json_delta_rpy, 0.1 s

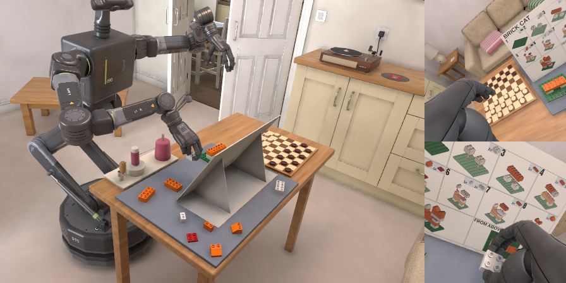R 563 -143 129, 8 22 -97, 94 -34 0, 27, tips 15 24 124, 24 65 126, 6 66 125, -10 42 56, -22 42 51. L 470 252 359, 0 0 -100, -99 17 0, 96, tips 15 12 123, 21 -106 124, 4 -106 125, -13 -107 122, -28 -104 102. Base. Camera 1028 -1103 785, -33 81 -49, 91 42 8

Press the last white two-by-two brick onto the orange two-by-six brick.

{"right": {"position": {"x": 0.5, "y": 24.3, "z": 0.2}, "grip": 0.13}}
